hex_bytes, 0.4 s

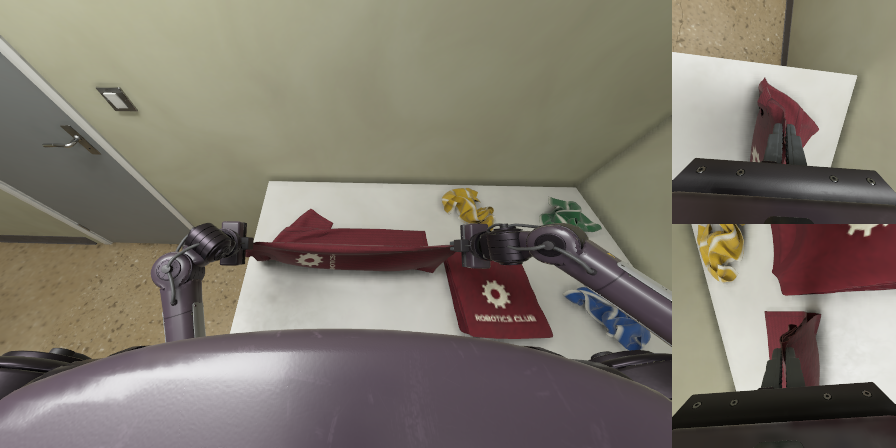R 357 604 306, 0 89 45, -1 45 -89, 5. L -266 604 315, 1 89 46, 1 -46 89, 4. Base. Head 0 57. Camera 1635, 0 84 54, 100 0 0

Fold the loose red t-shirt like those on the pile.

80BA358C37057FA800F098045C68C38FA801804F07800800800800800
